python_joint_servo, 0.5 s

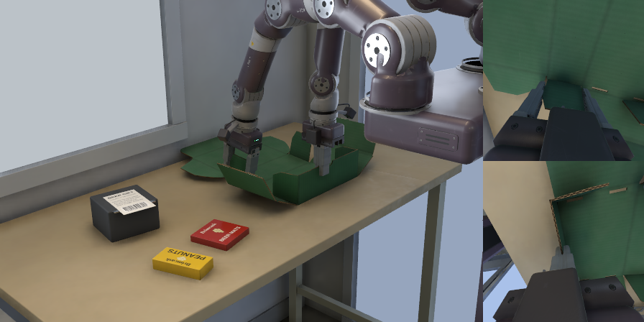R joints -33 64 -6 115 4 6 -61, 365 13 847, 0 1 -100, 100 0 0, 3. L joints -10 64 20 65 -6 20 -75, 563 109 823, 17 0 -99, -99 0 -17, 70. Torso joints 790. Base. Camera -543 1196 1426, 67 -66 -35, -71 -70 -3
right.servo_j([-0.583, 1.118, -0.100, 2.007, 0.078, 0.111, -1.064])
right.gripper.move(0.003)
left.servo_j([-0.175, 1.124, 0.354, 1.143, -0.102, 0.350, -1.304])
left.gripper.move(0.070)
torso.move(0.790)
base.move(0.000, 0.000, 0.000)

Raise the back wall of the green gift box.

right.servo_j([-0.584, 1.119, -0.101, 2.007, 0.067, 0.111, -1.050])
right.gripper.move(0.000)
left.servo_j([-0.210, 0.640, 1.291, 0.691, -0.927, 0.123, -0.461])
left.gripper.move(0.066)
